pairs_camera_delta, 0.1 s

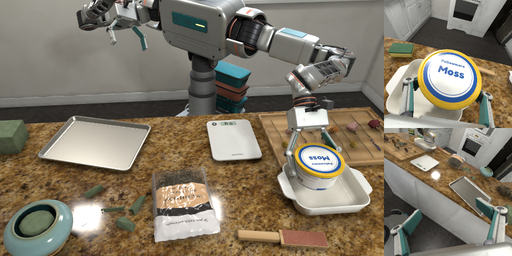R -256 -338 1229, 26 94 -21, -68 3 -73, 144. L 344 118 826, 8 98 -18, -100 6 -8, 115. Camera 711, -1 -79 -62

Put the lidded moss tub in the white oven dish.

R: position x=+0 y=-1 z=+0 rotation rx=+0.0 ry=+0.0 rz=+0.1 grip=+1 | L: position x=+39 y=+16 z=+22 rotation rx=-0.1 ry=+0.0 rz=-0.2 grip=-11
